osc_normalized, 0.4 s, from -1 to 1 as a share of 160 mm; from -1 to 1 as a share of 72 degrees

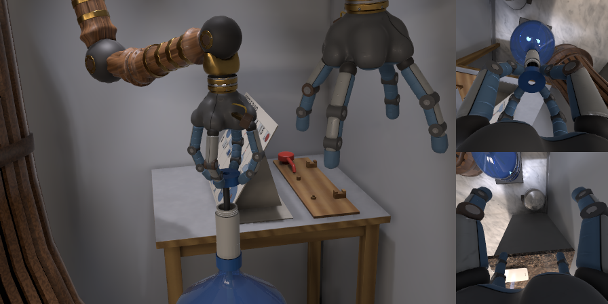R 880 -114 384, 4 8 -100, 95 -31 1, 195, tips 0 -110 179, 109 0 179, 0 109 179, -109 0 179. L 589 36 227, 0 1 -100, -2 -100 -1, 52, tips 0 35 178, 36 0 178, 0 -36 178, -36 0 178. Base. Camera 946 -871 605, -34 88 -32, 94 35 -3

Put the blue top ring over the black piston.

[0.000, 0.000, 0.000, 0.000, 0.000, 0.000, -1.00, 0.000, 0.000, 0.000, 0.000, 0.000, 0.000, 0.000, 0.000, 0.000, 0.000, 0.000, 0.000, -0.007, 0.003, -0.074, -0.007, 0.000, 0.417, 0.62, 0.000, 0.000, 0.000, 0.000, 0.000, 0.000, 0.000, 0.000, 0.000, 0.000, 0.000, 0.000, 0.000, 0.000, 0.000]
